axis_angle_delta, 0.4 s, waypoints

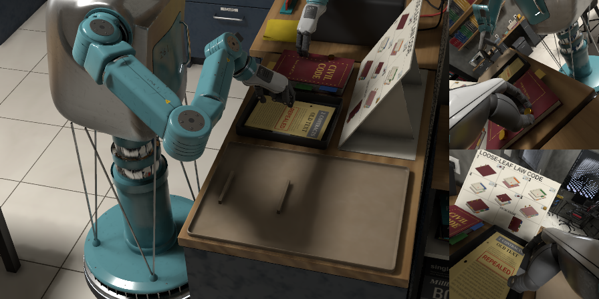R 436 -21 102, 2 33 -94, 100 -6 0, 37, tips 15 11 124, 15 82 126, 6 43 74. L 435 331 46, -1 0 -100, 4 100 0, 11, tips 16 -35 124, 24 -61 125, 6 -60 124. Base. Camera 806 -1446 1143, -27 73 -63, 95 30 -5

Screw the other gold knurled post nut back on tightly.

right position: 0.0 0.0 0.1; gripper: 3.7; thumb: 0.0 0.0 0.0; index: 0.0 0.1 0.0; middle: 0.0 0.0 0.0
left position: 0.1 -0.2 0.1; rotation: -0.01 0.00 -1.00 52.5; gripper: 0.0; thumb: 0.0 -1.1 -0.4; index: -0.2 0.8 -0.2; middle: 0.0 0.4 -0.1
base: 0.0 0.0 0.0
